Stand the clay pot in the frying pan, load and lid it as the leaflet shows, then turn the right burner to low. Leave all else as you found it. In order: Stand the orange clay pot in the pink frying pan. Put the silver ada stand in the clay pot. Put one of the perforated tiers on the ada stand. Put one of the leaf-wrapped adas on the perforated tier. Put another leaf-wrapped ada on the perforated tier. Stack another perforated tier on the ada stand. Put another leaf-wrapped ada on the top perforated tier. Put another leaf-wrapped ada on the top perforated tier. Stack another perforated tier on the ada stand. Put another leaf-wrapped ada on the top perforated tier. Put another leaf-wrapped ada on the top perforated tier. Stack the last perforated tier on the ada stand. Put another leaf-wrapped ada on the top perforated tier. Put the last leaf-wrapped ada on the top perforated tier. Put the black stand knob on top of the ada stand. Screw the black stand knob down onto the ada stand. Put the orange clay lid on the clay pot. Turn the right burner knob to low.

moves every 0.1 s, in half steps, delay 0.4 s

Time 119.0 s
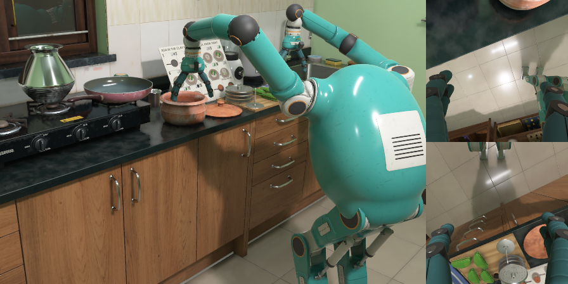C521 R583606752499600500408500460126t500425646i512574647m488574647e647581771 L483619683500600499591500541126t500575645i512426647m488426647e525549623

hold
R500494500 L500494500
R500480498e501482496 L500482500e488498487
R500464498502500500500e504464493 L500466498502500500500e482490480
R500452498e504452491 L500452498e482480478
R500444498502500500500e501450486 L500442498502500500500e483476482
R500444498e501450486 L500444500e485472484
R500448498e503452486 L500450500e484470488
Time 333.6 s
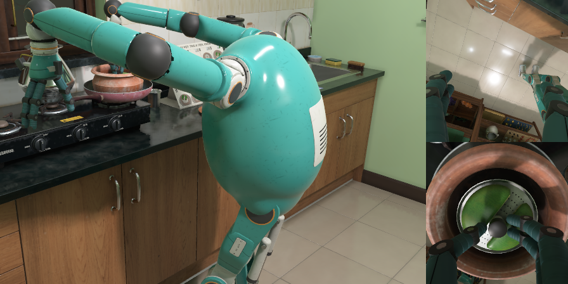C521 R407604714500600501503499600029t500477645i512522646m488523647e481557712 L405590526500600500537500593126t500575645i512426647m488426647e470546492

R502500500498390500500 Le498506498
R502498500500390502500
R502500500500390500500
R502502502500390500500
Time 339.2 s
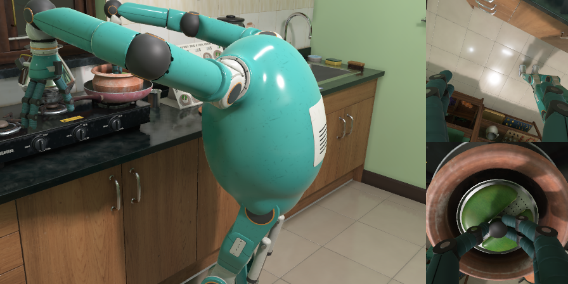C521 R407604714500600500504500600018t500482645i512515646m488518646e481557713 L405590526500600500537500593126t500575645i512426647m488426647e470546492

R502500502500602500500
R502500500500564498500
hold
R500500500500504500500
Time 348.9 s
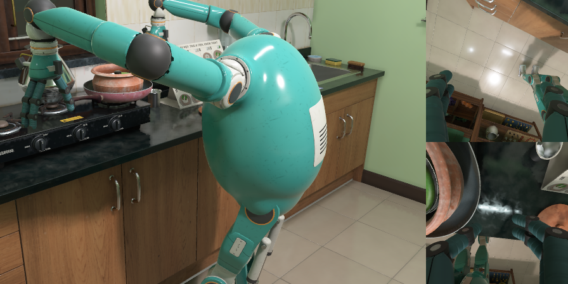C521 R449600741500600502549499587045t500469645i512530647m488531647e521558745 L405590526500600500537500593126t500575645i512426647m488426647e470546492

R601554563498450500500
R599554563500448500500
R599554563500448500500
R601554563500448500500
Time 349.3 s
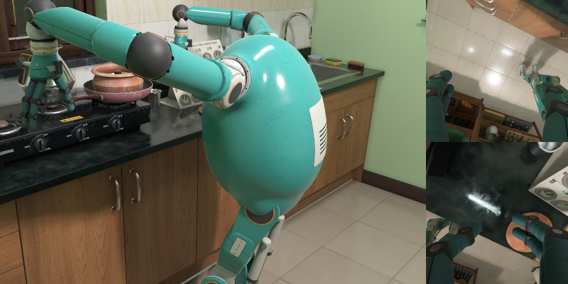C521 R470612755500600501512499599045t500469645i512530647m488531647e545559750 L405590526500600500537500593126t500575645i512426647m488426647e470546492

R597556562500450500500
R583562553500456500500
R563568540500464500500
R538564525500480500500
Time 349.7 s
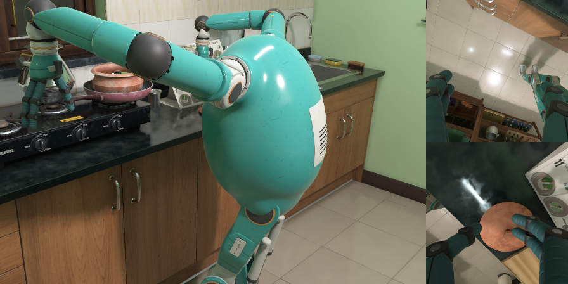C521 R492623768499600501475499597045t500469645i512530647m488531647e563555748 L405590526500600500537500593126t500575645i512426647m488426647e470546492

R516554510
R504534501
hold
hold
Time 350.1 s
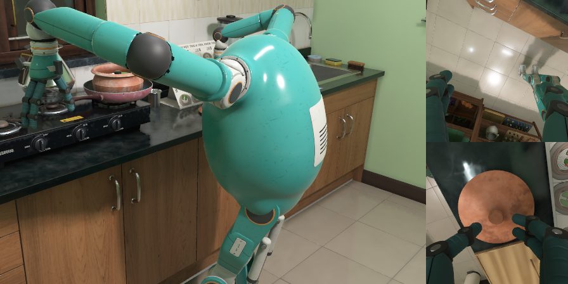C521 R510636780499600500445499583045t500469645i512530647m488531647e571552745 L405590526500600500537500593126t500575645i512426647m488426647e470546492

hold
R495516495500500498500
R492530490
R494538490
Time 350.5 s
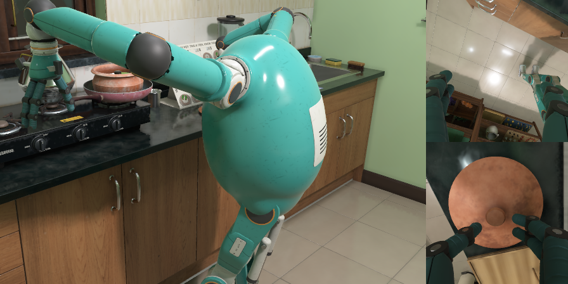C521 R512644781499600500443499582045t500469645i512530647m488531647e570554746 L405590526500600500538500593126t500575645i512426647m488426647e470546492

R498532498
R500520500
hold
hold
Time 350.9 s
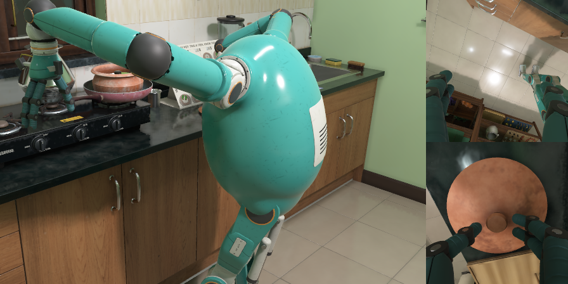C521 R511648780500600501443500582045t500469645i512530647m488531647e569555746 L405590526500600500538500593126t500575645i512426647m488426647e470546492

hold
Rt500505500i500495500m500495500
hold
Ri500495500m500494500
Rt500504500i500495500m500494500
Rt500504500i500495500m500494500
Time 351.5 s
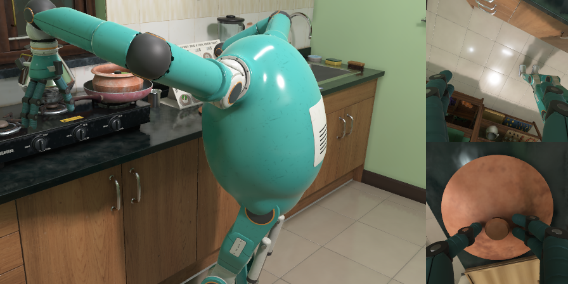C521 R511651780500600501443500582045t500469645i512530647m488531647e568557747 L405590526500600500537500593126t500575645i512426647m488426647e470546492

Rt500504500i500495500m500494500
Rt500499500i500495500m500494500
Ri500495500m500499500
Rt500505499i500496499m500495499
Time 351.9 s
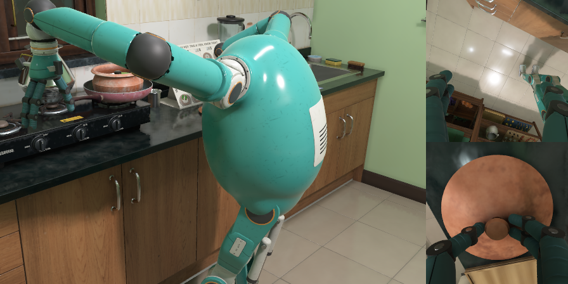C521 R511651780500600501443500582033t500474645i512524647m488524647e568557747 L405590526500600500537500593126t500575645i512426647m488426647e470546492

Rt500517495i500490496m500489496
Rt500526490i500484493m500482493
Rt500520493i500487495m500485494
R500500500i500486495m500484494
R500496500
R502488500498500500500
R502468500t500519493
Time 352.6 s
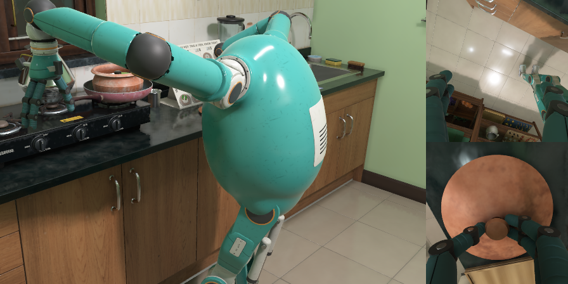C521 R511652780500600501443500582026t500477645i512519646m488520647e568557747 L405590526500600500538500593126t500575645i512426647m488426647e470546492

R500442500t500522491i500484494m500482493
R497422497t500524490i500482494m500480493
R493412496t500527488i500480492m500478491
R482412490500492500500
R467414481500482500500
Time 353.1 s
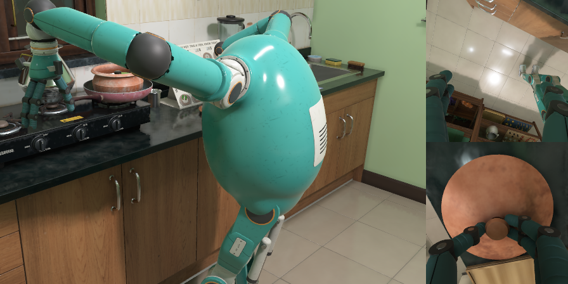C521 R511649780500600500443501582026t500477645i512519646m488520647e569556747 L405590527500600500538500593126t500575645i512426647m488426647e470546492

R448416468500468500500
R426420453500456500500
R414426444498448500500
R408428443500446500500e434524520
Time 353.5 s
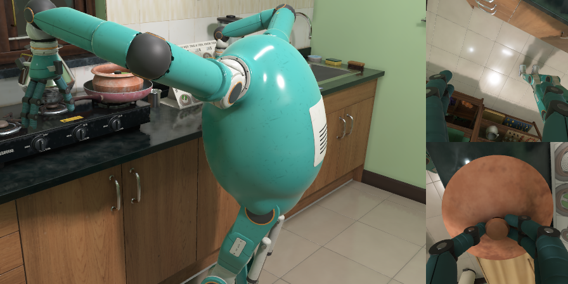C521 R510631779500600500441500581025t500477645i512519646m488520647e572550744 L405590526500600500537500593126t500575645i512426647m488426647e470546492

R406430442500448500500e422522518
R407428441500448500500e411520513
R409430441500446500500e402518507
R406430442500446500500e396510500 Le500498500
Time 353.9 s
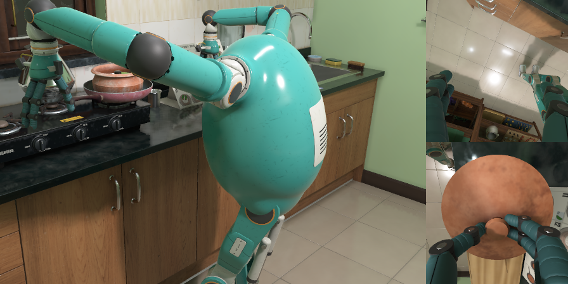C521 R495614769500600500419500559025t500477645i512519646m488520647e566553746 L405590526500600500537500593126t500575645i512426647m488426647e470546492

R407434441500448500500e392498489
R405440438500446500500e395474477 Le502496500
R403450438500446500500e401460466
R401466437500444500500e405462459
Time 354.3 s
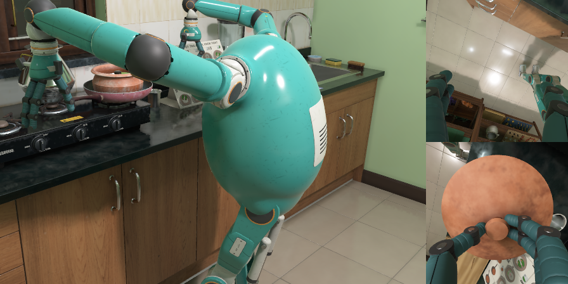C521 R475599757500600500403500523025t500477645i512519646m488520647e547557749 L405590526500600500538500593126t500575645i512426647m488426647e469547492

R401482437500442502500e406478455
R401494437500442502500e404494450
R399502437500442500500e403502440
R400502435500442500500e403500428
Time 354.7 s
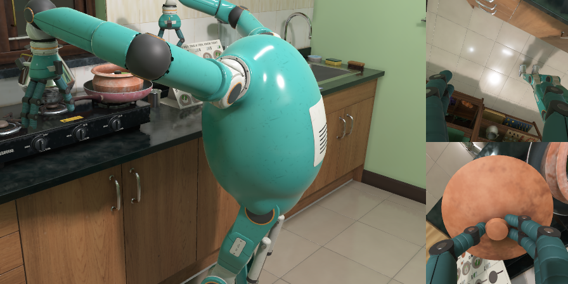C521 R454587744501600500402501483025t500477645i512519646m488520647e524553745 L405590526500600499537500593126t500575645i512426647m488426647e470546492

R402500435502444502500e407496418
R405500438502446502500e412494405
R419500449500454502500e423494401 Le498506498
R439498462500466502500e442494409
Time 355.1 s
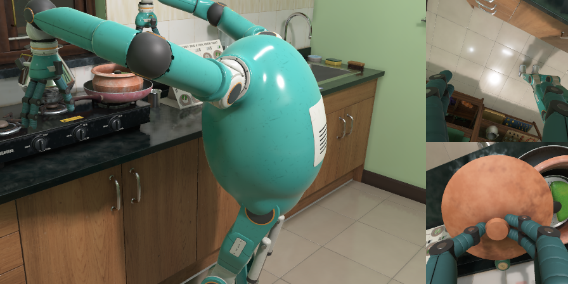C521 R433586730501600500418501442025t500477645i512519646m488520647e503550733 L405590526500600500537500593126t500575645i512426647m488426647e470545492

R464500478502478502500e465496437
Re486498472 Le498504500
R498496502 Le502496500
hold
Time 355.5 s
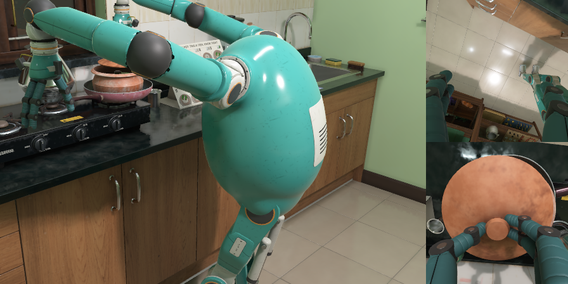C521 R412586717501600500447500415025t500477645i512519646m488520647e483549713 L405590526500600500537500593126t500575645i512426647m488426647e470546492

R500498500
hold
hold
hold
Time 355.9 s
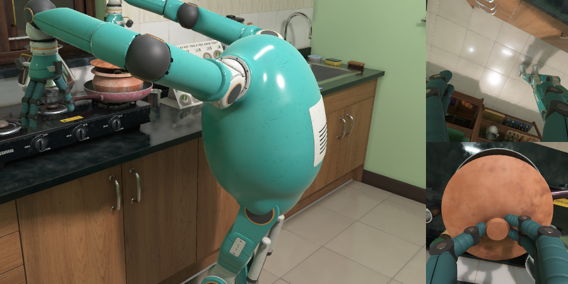C521 R408586715500600500455500411025t500477645i512519646m488520647e479549705 L405590526500600500537500593126t500575645i512426647m488426647e470546492

hold
R500502500
R500506500498500498500
R502510500
R500508498
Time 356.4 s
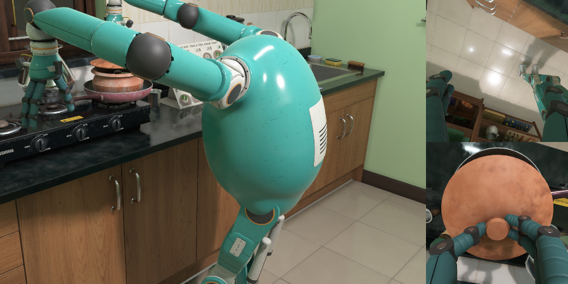C521 R408586715500600501455500411025t500477645i512519646m488520647e479549705 L405590526500600500537500593126t500575645i512426647m488426647e470546492

R502508500
R500508500
R500510500
R500508500
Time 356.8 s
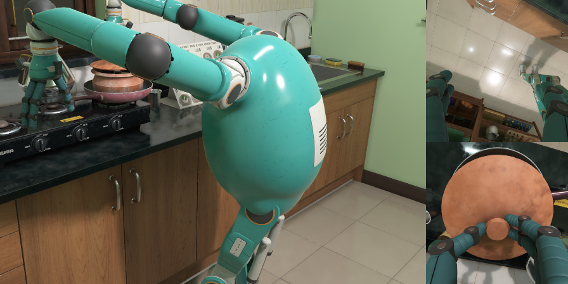C521 R408588715501600500455500411025t500477645i512519646m488520647e478550705 L405590526500600500537500593126t500575645i512426647m488426647e470546492

R502508500
R502506500
R502508500498500500500
R500510500
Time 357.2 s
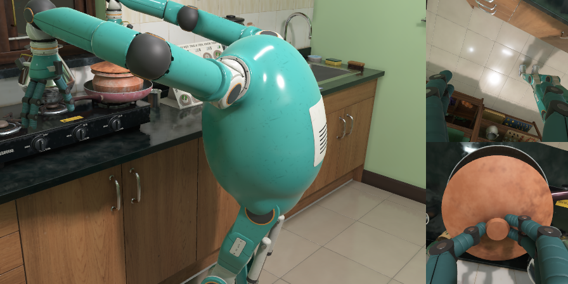C521 R408591715501600500455500411025t500477645i512519646m488520647e479551706 L405590526500600500537500593126t500575645i512426647m488426647e470546492

R500496500500500500500
hold
hold
R500498500500500500500
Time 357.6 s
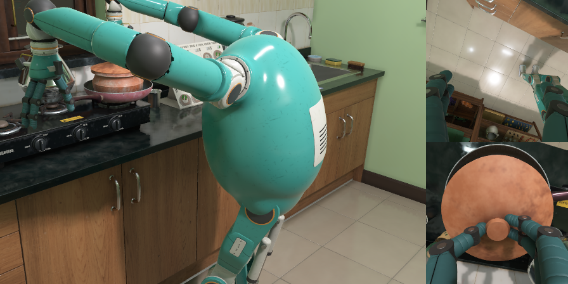C521 R408592715501600499455500411025t500478645i512519646m488520647e479552708 L405590526500600500537500593126t500575645i512426647m488426647e470546492

hold
hold
R500500500500498500500t500515495i500489496m500488496
R500498500500494500500t500501500i500499500m500499500
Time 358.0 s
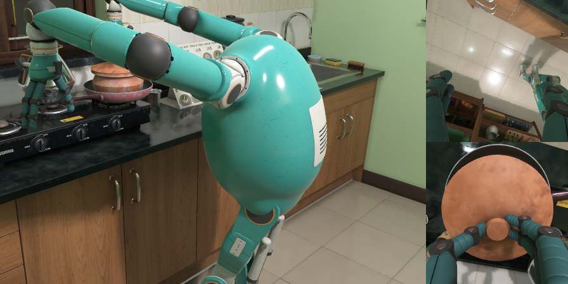C521 R408592715501600500455500411025t500478645i512519646m488520647e479552707 L405590526500600500537500593126t500575645i512426647m488426647e470546492

R502498500500492500500t500499500i500501500m500501500
R500498498500492500500t500497500i500502500m500502500
R500500500500494500500t500497500i500503500m500503500
R500494500500496500500t500493500i500509500m500508500
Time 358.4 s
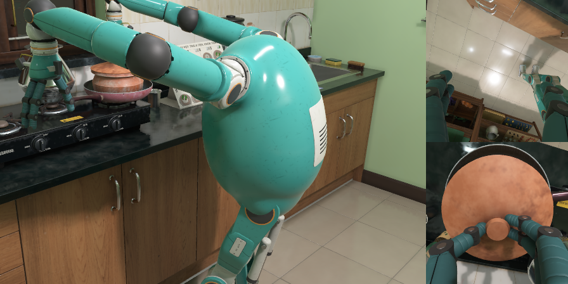C521 R408592715501600500456500410026t500477645i512520646m488521647e479552707 L405590526500600500537500593126t500575645i512426647m488426647e470546492

R502470498500504500500t500492500i500509500m500509500
R501446494500514500500t500495500m500507500
R506454481502514502500
R513478468505508505500
